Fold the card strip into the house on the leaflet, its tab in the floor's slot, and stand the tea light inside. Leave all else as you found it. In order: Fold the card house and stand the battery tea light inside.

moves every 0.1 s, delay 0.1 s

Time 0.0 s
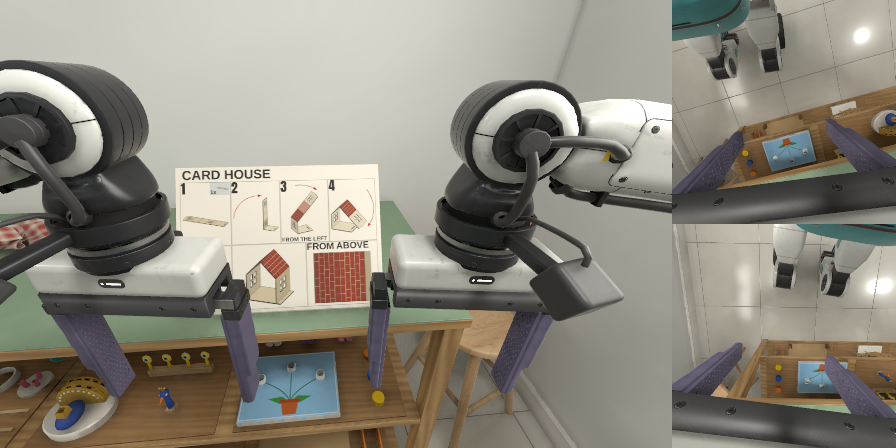C528 R529575299500600500400500504128e602518282 L461573295500600500400500503128e389518277 E503528

hold
R500500500500514500500 L500500500500486500500
R500500500500536500500 L500500500500464500500
R500500500500550500500 L500500500500450500500e500491495
R500500500500553500500e500487494 L500500500500447500500
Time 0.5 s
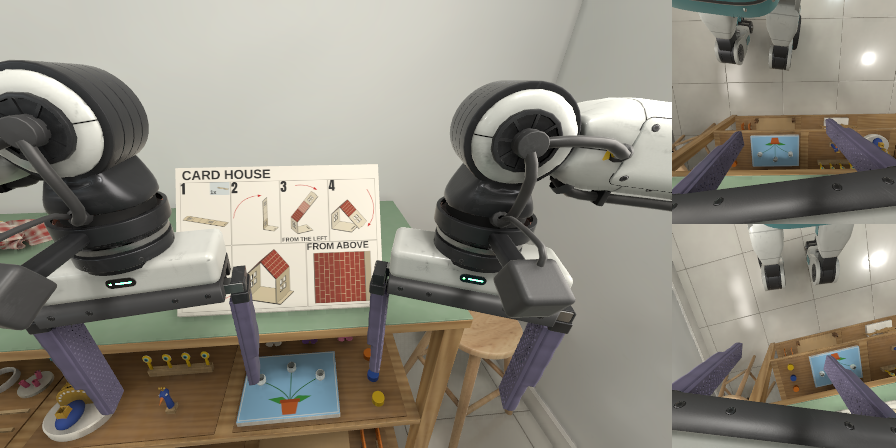C528 R529575299500600500408500539128e602517282 L461573295500600500405500468128e389517277 E503528

R500500500500553500500 L500500500500447500500
R500500500500553500500 L500500500500447500500
R500500500500553500500e500487493 L500500500500447500500e500490494
R500500500500553500500 L500499500500447500500
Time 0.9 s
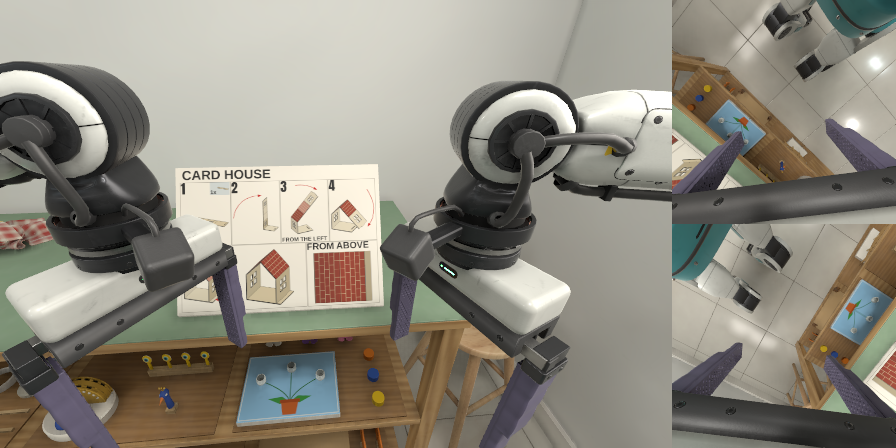C528 R529575299500600500465500594128e602512279 L461573295500600500458500409128e389513275 E503528

R512497501500544500500 L500494509501457497500
R531494503501530500500 L501487524504472494500
R544492504501521501500 L500482533506481493500e495497492
R548491504500519500500 L500480536507485492500e495497493
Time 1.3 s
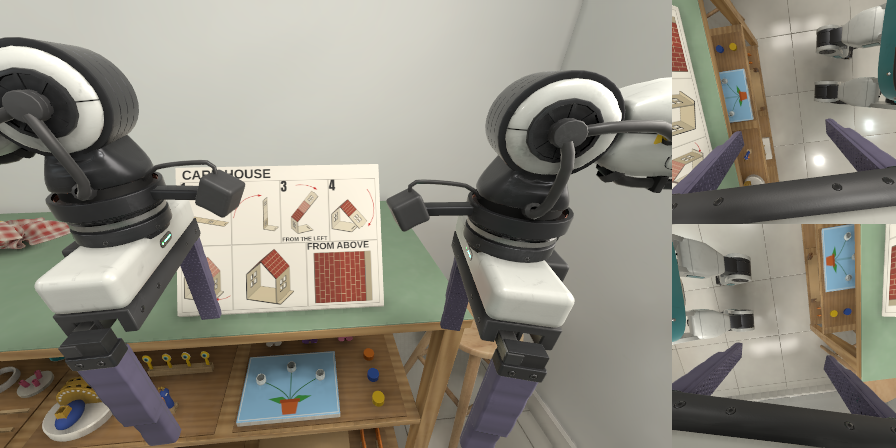C528 R538573300500600500523500597128e606508274 L461569302505600504514503401128e388510272 E503528

R549491504499518500500 L500480537507485492500e497499496
R548491505500518500500 L500480538507485492500e499499498
R546492504500517499500 L500479539508485492500e501498499
R541492503500516499500 L499478539508485493500e502497500
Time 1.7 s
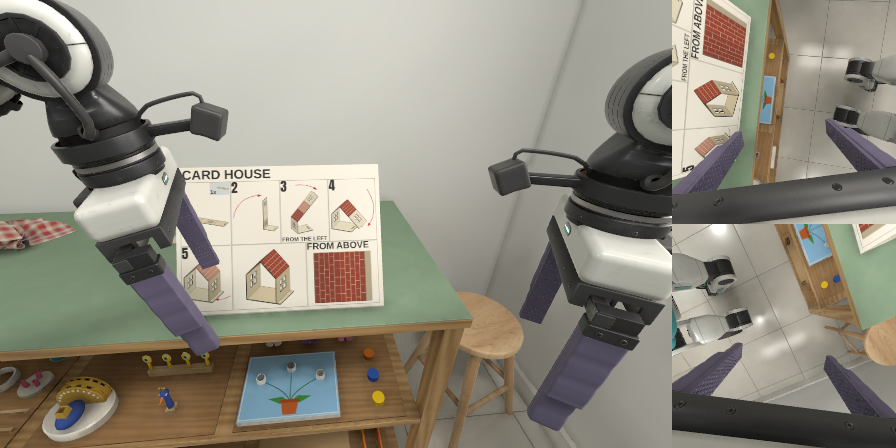C528 R559569302499600500549500587128e620513261 L461560318515597517537510408128e387509270 E503528

R528494503500511499500 L499478539507484492500e504496501
R512498501500505499500 L499478540507484492500
L498478540507485492500
L498478540507485492500
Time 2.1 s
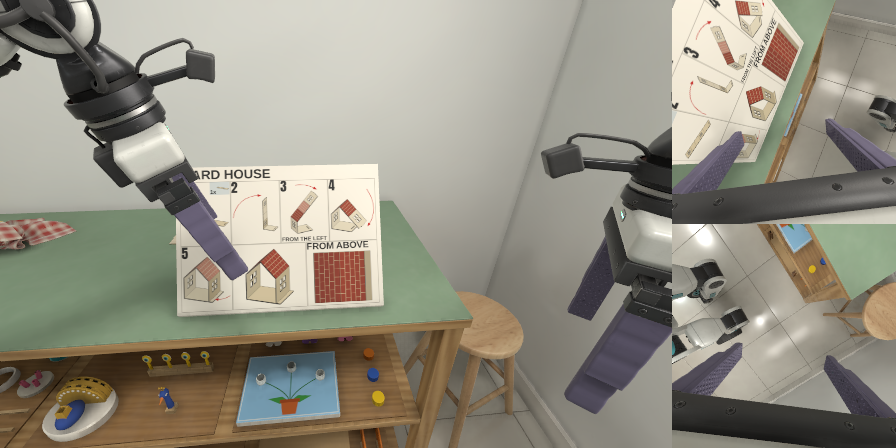C528 R569567303499600500561500579128e626515255 L460550336520593531560513421128e389508271 E503528

L499478540507484493500
L499478539508484493500
L498477539508485492500
L497477539508485492500e511492505
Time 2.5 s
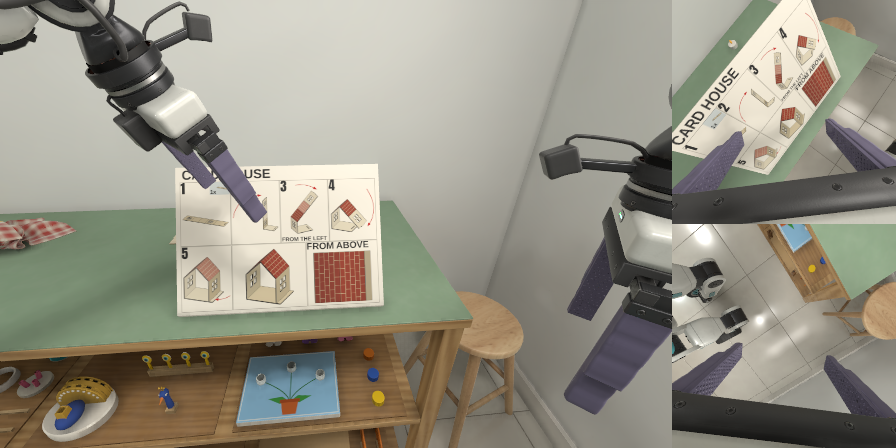C528 R569567303500600500561500580128e625515255 L459540353522587545578512439128e393506274 E503528

L498478539507485492500
L498478538507484492500
L497479537507484492500
L497478537508484493500
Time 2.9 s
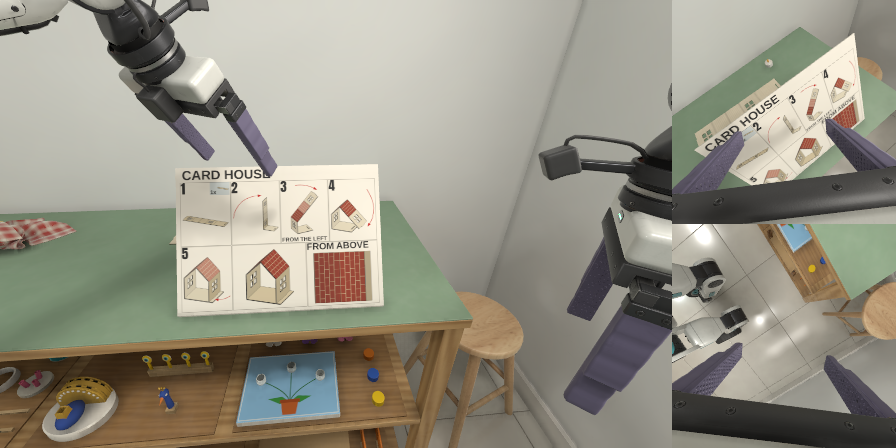C528 R569567303500600500560500580128e625515255 L458530370520579558591507460128e398503277 E503528

L497480533507486493500
L498484527506488494500
L498490518504492496500
hold
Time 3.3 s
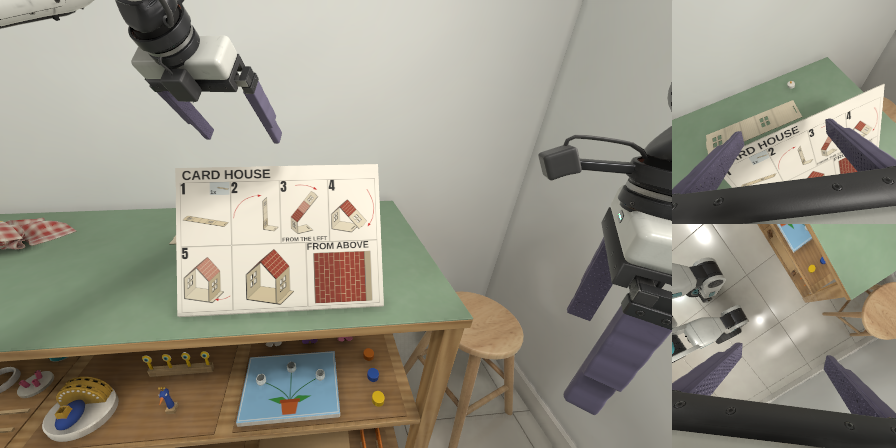C528 R569567303500600500560500580128e625515255 L457522384514572568598500479128e406501281 E503528

L499499501
L499500500501500500500
L500500500
hold
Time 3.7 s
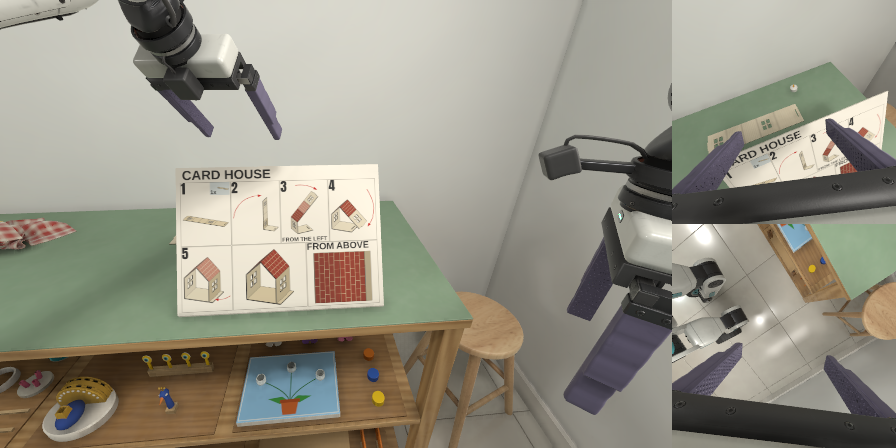C528 R569567303500600500560500580128e625515255 L457522385514571569598500481128e406501281 E503528

R500498500 L500498500
R500494500e499492500 L500494500e501491499
R500488500e499485500 L500488500e500485499
R500482500e500481500 L500482499e500481500
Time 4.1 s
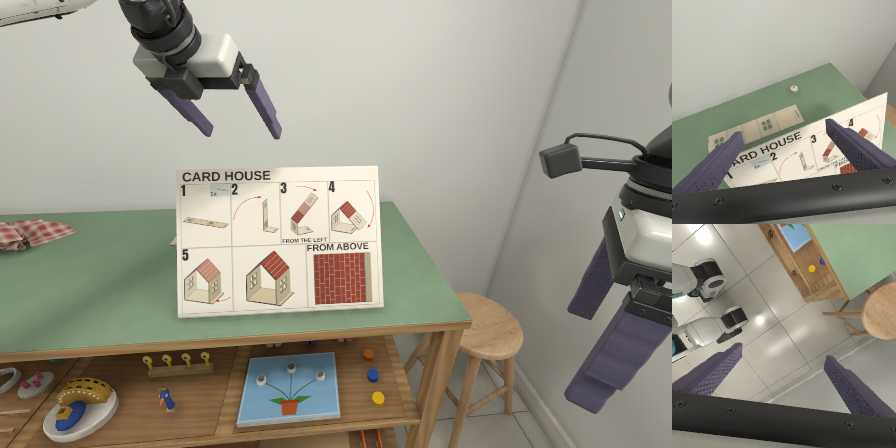C528 R569567303500600500561500580128e625516255 L457522385514571569598500481128e406502281 E503528

R500478500e499479501 L500478500e501479500
R500474500e499477501 L500473500e503477500
R500474500e499477501 L500474500e502478500
R500478500e499478501 L501478500e501479500
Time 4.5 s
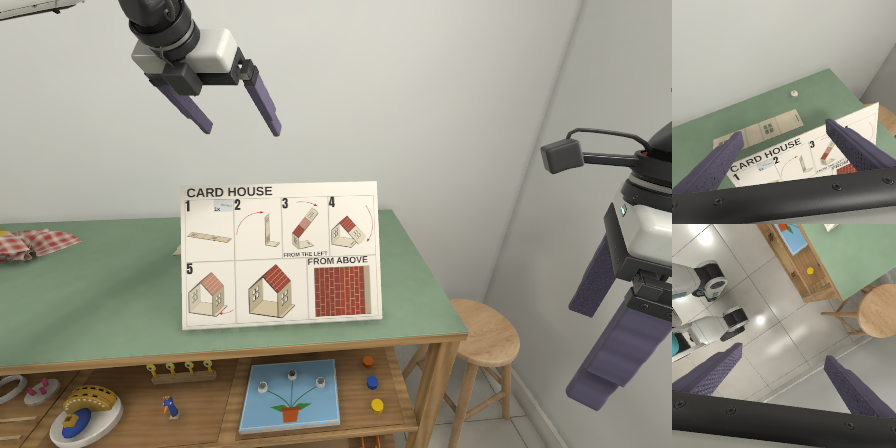C528 R569566303500600500560500580128e625516255 L457520385514571569598500481128e407501281 E503528

R500480500e500479501 L500481500e500480500
R500480500e500480501 L500480500e500480500
R500481499e500480500 L500480500e500480500
R500481500e500480500 L500481500e500480500
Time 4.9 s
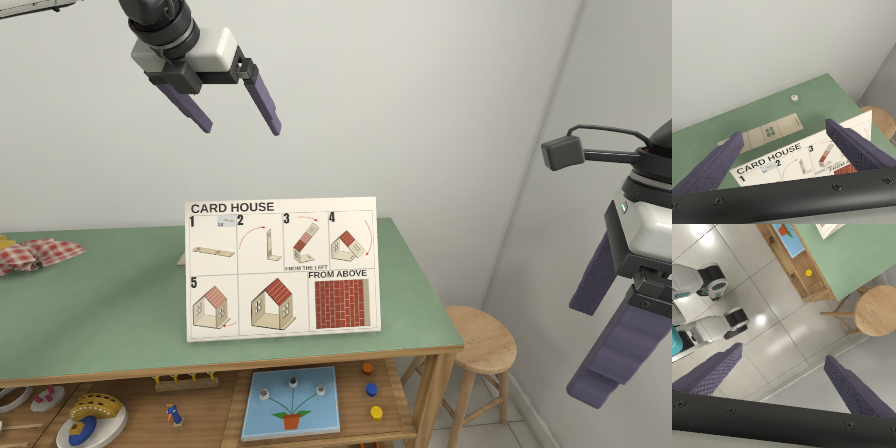C528 R569565303500600500560500580128e625515255 L457520385514571569598500481128e407501281 E503528

R500480500e500480501 L500480500e500480500
R500480500e500480501 L500479500e500479500
R501479500e500479500 L500479500e500479500
R500480500e500479500 L500480500e500480500
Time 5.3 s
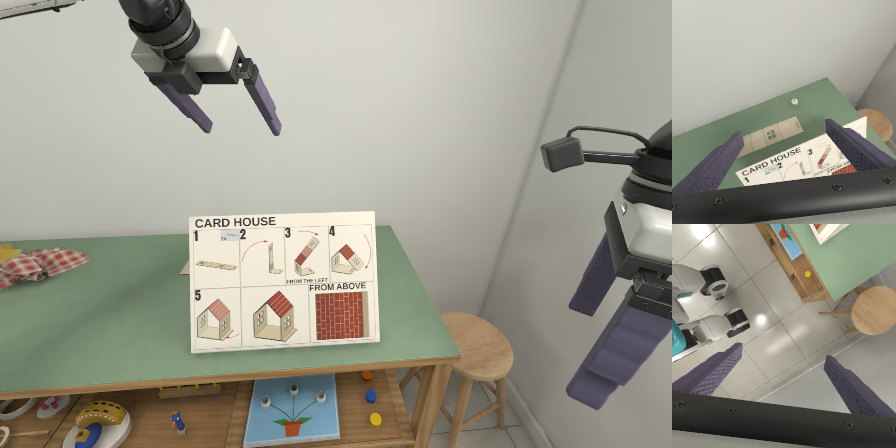C528 R569566303500600500560500580128e625516255 L457520385514571569598500481128e407501281 E503528

R500481500e500480500 L500481500e500480500
R500481500e500480501 L500481500e500480500
R500480500e500479501 L500479500e500480500
R500481500e500480500 L500482500e499480500
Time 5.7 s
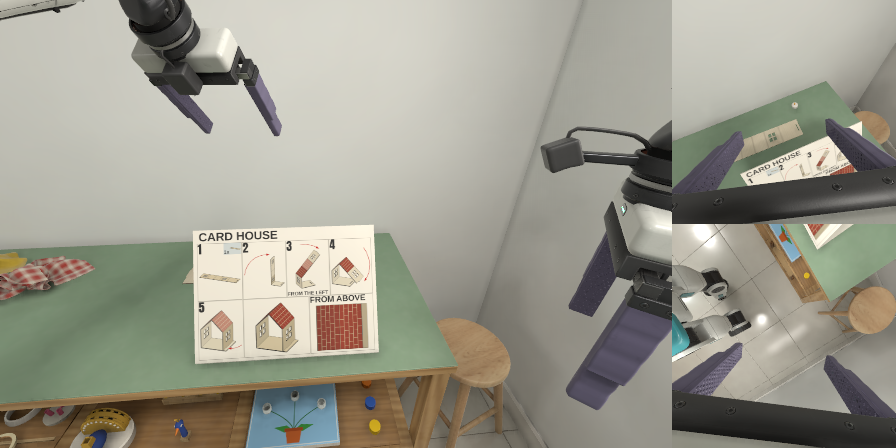C528 R569566303500600500560500580128e625515255 L457520384514571569598500480128e407501281 E503528

R500486500e501482500 L500487500e497482500
R500493500e501489500 L500492500e498489500
hold
hold
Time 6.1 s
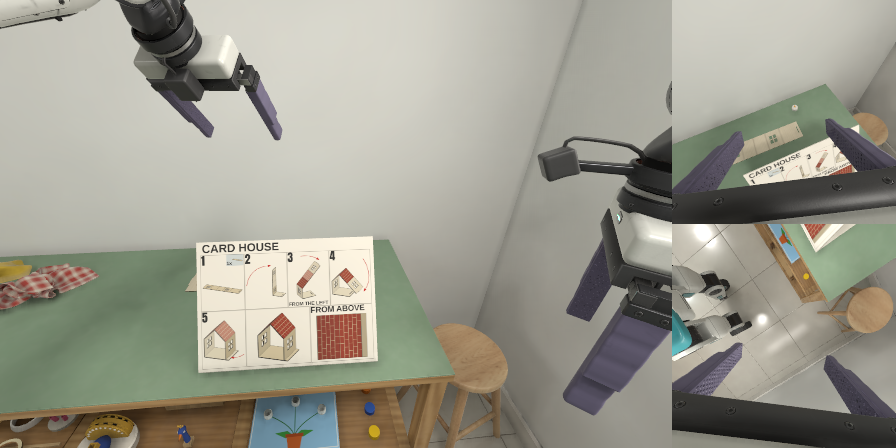C528 R569568303500600500560500580128e625515255 L457522385514571569598500480128e406501281 E503528

hold
hold
hold
B501500502
L500500500 B503500507
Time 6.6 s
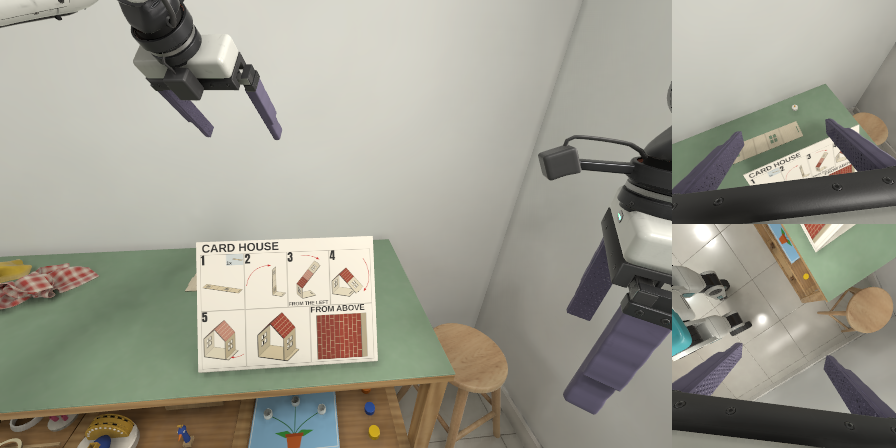C528 R569568303500600500560500580128e625515255 L457522384514571569598500480128e406501281 E503528

B507500516
B511500525
L498501501 B514500533
R499500501 B518501541
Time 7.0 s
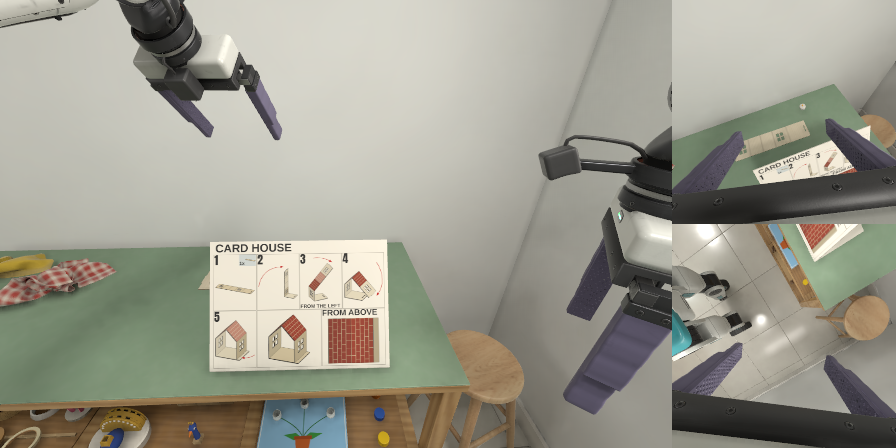C528 R569568303500600501560500580128e626515253 L457522384514571569598500481128e407501281 E503528

B521501549
B524501556
L499500500 B527502562
B529502567
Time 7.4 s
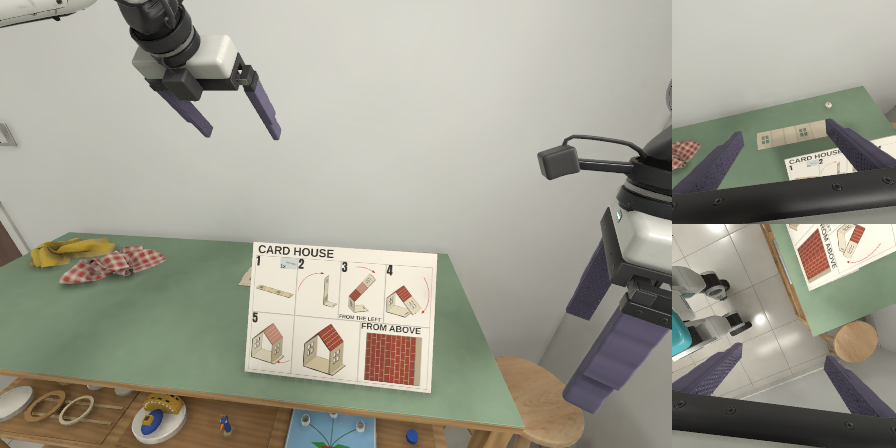C528 R569567303500600500560500580128e626515251 L456522384514571569598500481128e408501281 E503528

R499500501 B531502571
B532502575
B533503578
L499500500 B534503580
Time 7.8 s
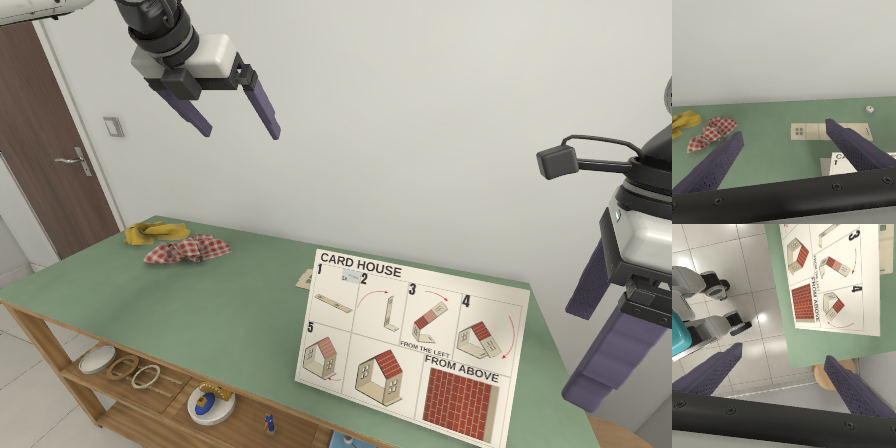C528 R569568303500600500560500580128e626515249 L456522384514571569598500480128e408501281 E503528

B535502581
B534502580
B534503579
B533503577
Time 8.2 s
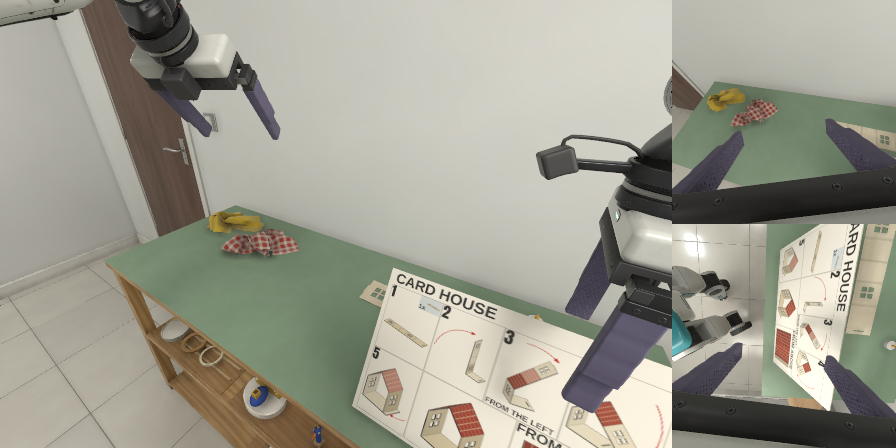C528 R569568303500600500560500580128e626515249 L456522384514571569598500480128e408501281 E503528

B532502574
B530502570
B528502565
B525501559
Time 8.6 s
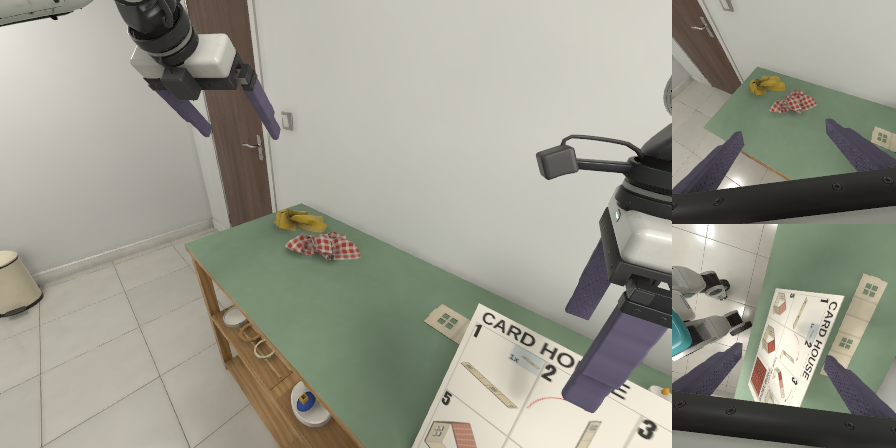C528 R569568303500600500560500580128e626515250 L456522384514571569598500480128e407501281 E503528

L500500500 B522501552
R501499499500500500500 B519501545
B516500538
R500500499 B513500530
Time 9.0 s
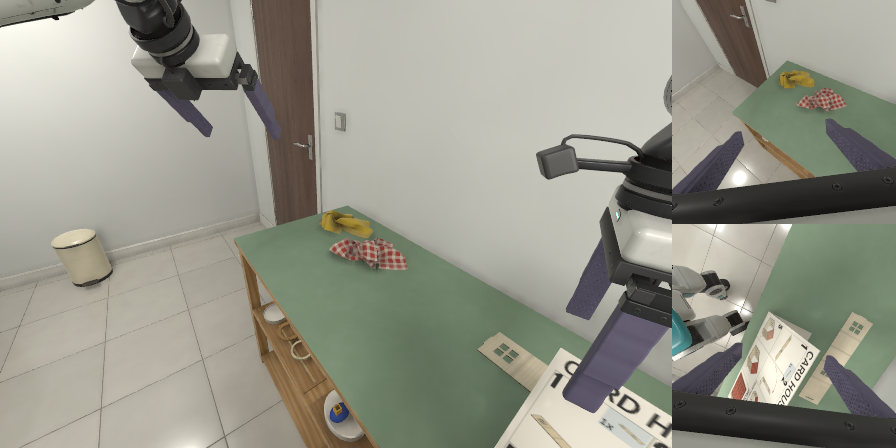C528 R569567303500600500560500580128e626515252 L456522384514571569598500480128e407501281 E503528

L501500500 B509500521
B505500512
R501500499 L502499499
hold
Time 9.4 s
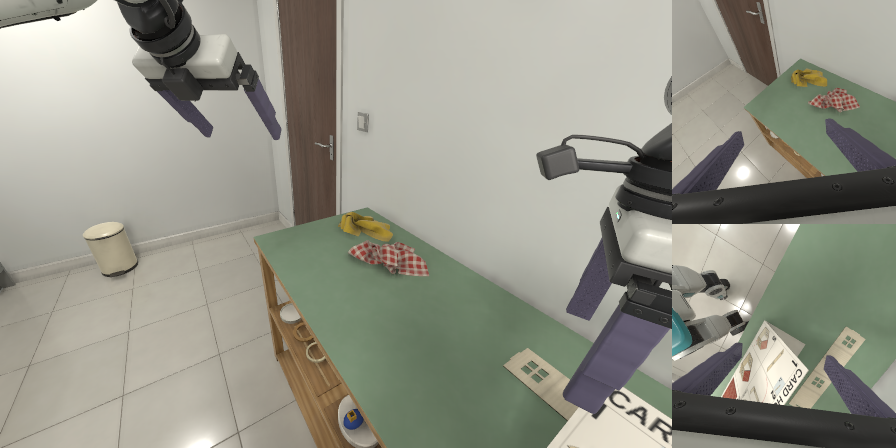C528 R569567303500600500560500580128e625515255 L457522385514571569598500480128e406501280 E503528

hold
hold
hold
R517490495500500500460
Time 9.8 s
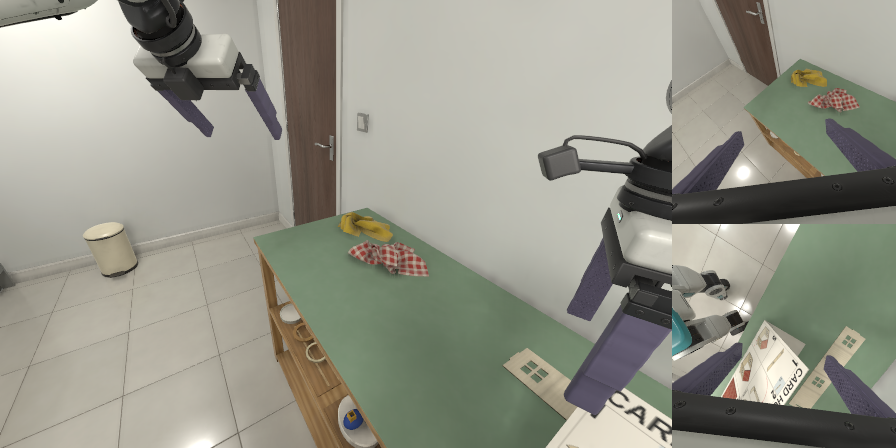C528 R569568303500600500560500580128e625515255 L457522384514571569598500480128e406501281 E503528

R535481490500500500460
R546488487500500500460
R549501486500501500500
R550509487500504499460
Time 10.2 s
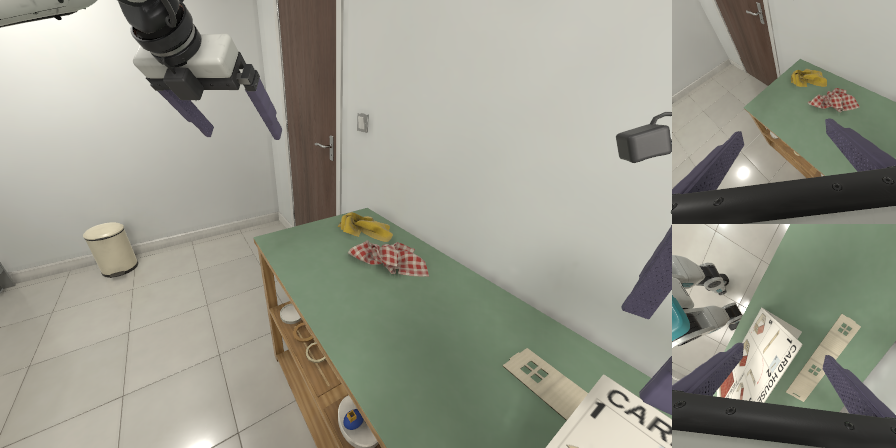C528 R585563299499600501561500580113e630519247 L457522384514571569598500480128e406501281 E503528

R550513487501508499464
R549515487503512500500
R548516488504516500500
R547518488504517499500
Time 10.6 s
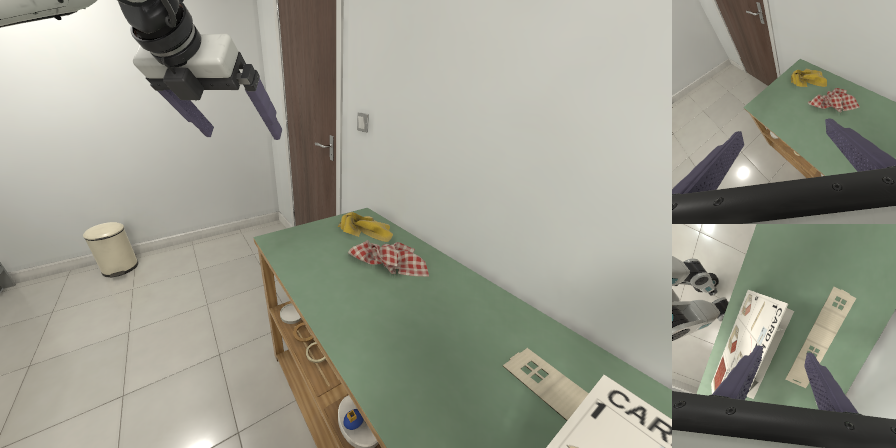C528 R606568293498600504571498570067e637532232 L457522384514571569598500480128e406501281 E503528

R547520489504517499500
R548521489504517500500
R548522489504517500500e498527473 Le500500500
R547522489504516500500
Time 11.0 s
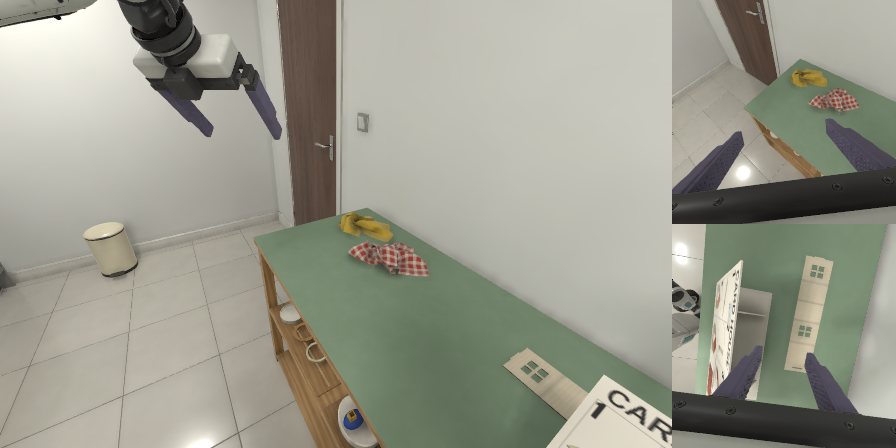C528 R627577288500599511587495549067e639544218 L457522384514571569598500480128e406501281 E503528

R546523489504516500500
R546525489503516500500
R546526490504516499500
R545527491504516499500
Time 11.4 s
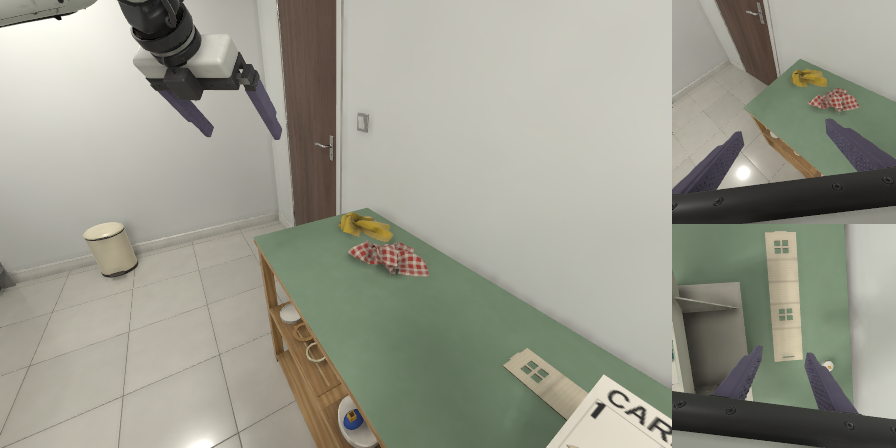C528 R648588284502599516596494526067e637554207 L457522384514571569598500480128e406501281 E503528

R544528491504516500500
R544530491504517500500
R543531492505518500500
R541532493505518500500e496508493
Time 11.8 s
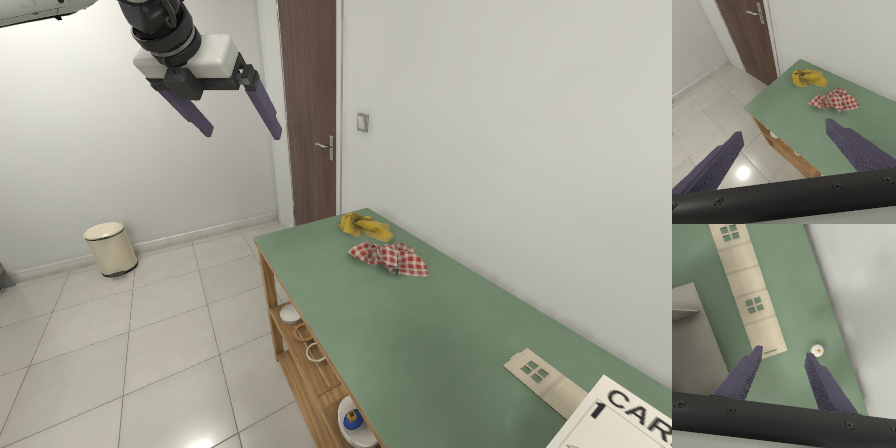C528 R667601279506598521600494500067e635557200 L457522384514571569598500480128e406501281 E503528

R538533494505518500500e497508496
R534532496505518499500e498507498
R531532496505518499500e499505499
R526532498505518500500e499505500
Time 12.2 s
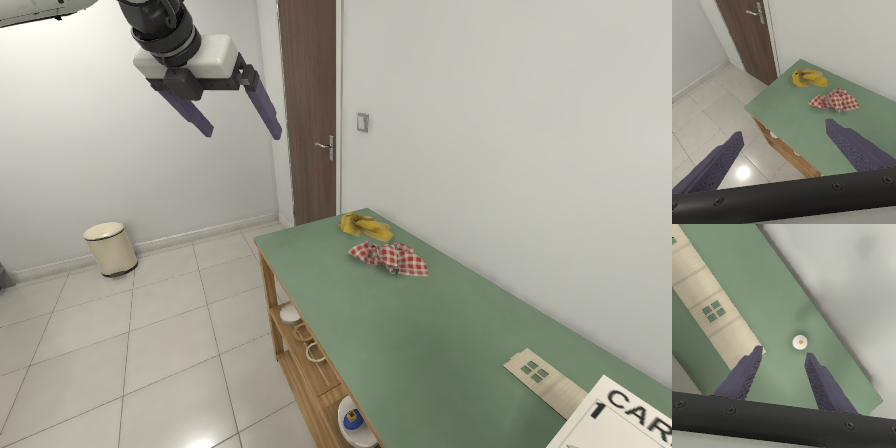C528 R683615277511596525596496473067e634560198 L457522384514571569598500480128e406501281 E503528

R522533500505518500500e499506502
R516532502505517500500e499506502
R511529503504516500500e498506501
R505517502503510500500
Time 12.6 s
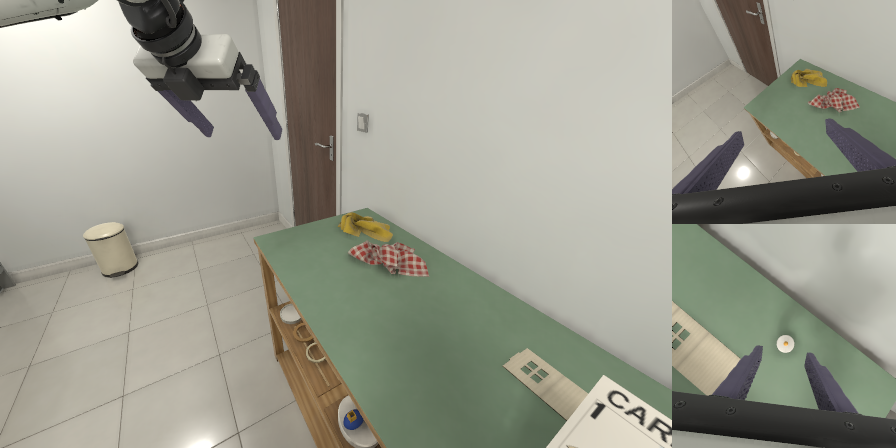C528 R692630276517595527586499449067e633563199 L457522384514571569598500480128e406501281 E503528

hold
R500500501
R500500501500500499500
hold
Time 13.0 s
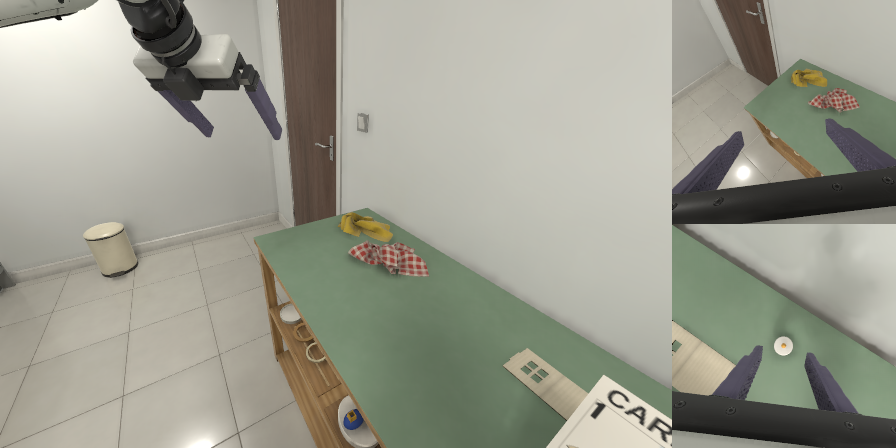C528 R693633277519594528583500444067e633564199 L457522384514571569598500480128e406501281 E503528

hold
hold
Re502491499
Re504484499
Re504481499
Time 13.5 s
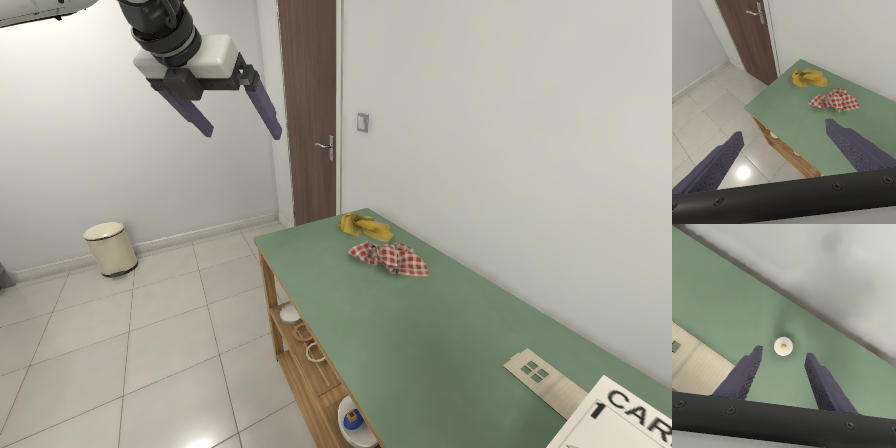C528 R693633277520594528583500444067e633562199 L457522384514571569598500480128e406501281 E503528

Re504480500
Re504482502
Re503484502
Re503484503
